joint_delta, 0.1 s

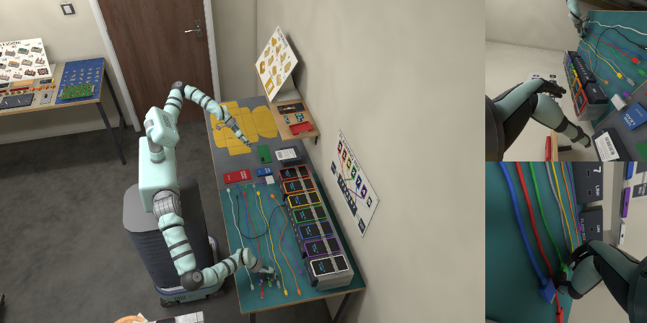R joints 15 70 -41 103 24 -67 67, 442 -479 1, 4 -54 -84, 100 1 4, 5, tips 14 26 90, 15 50 91, 5 36 57. L joints 66 94 -63 127 95 -27 -27, 471 219 275, 59 -4 -81, -18 97 -17, 81, tips 13 10 103, 18 -89 104, 3 -90 105. Torso joints 280. Base. Camera 242 -1133 1635, 10 66 -75, 98 -19 -3

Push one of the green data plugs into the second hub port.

R499513505515512497496495t501513493i503487492m500500497 L500501500500500500500500 B500500500
